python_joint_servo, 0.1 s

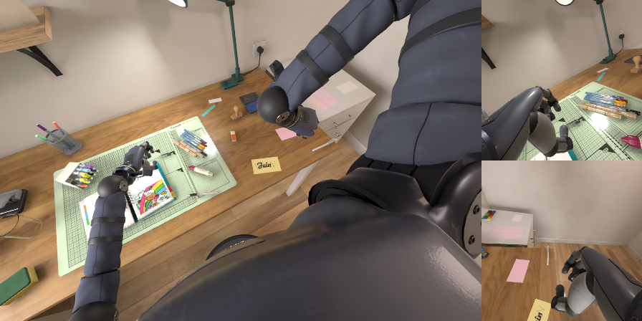R joints -49 138 22 139 -103 86 28, 356 -364 1046, 35 -17 -92, -44 -90 0, 13, tips 17 27 106, 18 65 107, 6 44 73, -10 40 65, -21 40 59. L joints 12 15 -21 91 29 -37 8, 591 88 871, 27 -39 -88, -92 18 -36, 16, tips 17 -25 106, 17 -69 107, 6 -44 73, -10 -40 66, -21 -39 59. Torso joints 792. Camera 108 -32 1486, 43 -24 -87, -49 -87 0
right.servo_j([-0.850, 2.412, 0.387, 2.432, -1.801, 1.508, 0.497])
right.gripper.move(0.013)
right.move_thumb(0.017, 0.027, 0.106)
right.move_index(0.018, 0.065, 0.107)
right.move_middle(0.006, 0.044, 0.073)
right.move_ring(-0.010, 0.040, 0.065)
right.move_little(-0.021, 0.040, 0.059)
left.servo_j([0.211, 0.259, -0.375, 1.589, 0.508, -0.641, 0.142])
left.gripper.move(0.016)
left.move_thumb(0.017, -0.025, 0.106)
left.move_index(0.017, -0.069, 0.107)
left.move_middle(0.006, -0.044, 0.073)
left.move_ring(-0.010, -0.040, 0.066)
left.move_little(-0.021, -0.039, 0.059)
torso.move(0.792)

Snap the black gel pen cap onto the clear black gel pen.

right.gripper.move(0.014)
right.move_thumb(0.018, 0.026, 0.106)
right.move_index(0.018, 0.067, 0.108)
right.move_middle(0.006, 0.044, 0.074)
left.servo_j([0.243, 0.211, -0.406, 1.486, 0.290, -0.574, 0.163])
left.gripper.move(0.018)
left.move_thumb(0.017, -0.024, 0.106)
left.move_index(0.017, -0.071, 0.108)
left.move_middle(0.006, -0.044, 0.074)
left.move_little(-0.021, -0.039, 0.060)
